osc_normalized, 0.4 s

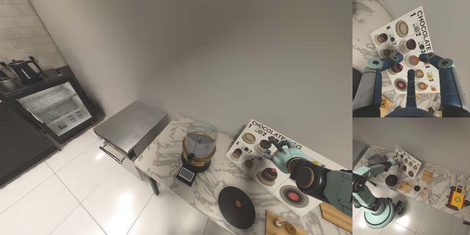R 493 28 302, 79 5 -61, 33 -88 36, 40, tips 0 -28 147, 24 14 147, -24 14 146. Base. Camera 44 255 744, 63 38 -68, 52 -86 0

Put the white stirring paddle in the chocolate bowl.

[0.000, 0.000, 0.000, 0.000, 0.000, 0.000, 0.44, 0.000, 0.000, 0.000, 0.000, 0.000, 0.000, 0.000, 0.000, 0.000, 0.010, -0.122, 0.000]
